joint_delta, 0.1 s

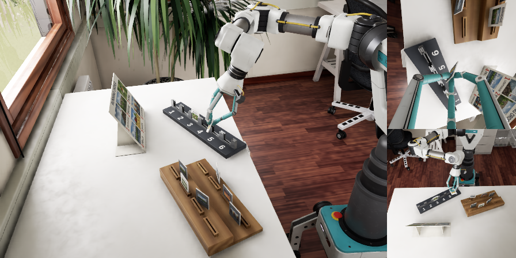R joints 102 40 -84 110 -111 95 -99, 597 -120 115, 38 -12 -92, 89 -21 40, 0, tips 0 -8 199, 4 2 199, -5 2 199. Torso joints 213. Camera 647 819 744, 1 -82 -57, -100 2 -5

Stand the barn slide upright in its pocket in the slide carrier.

R521483472496501531402506t500514495i488487494m510489495
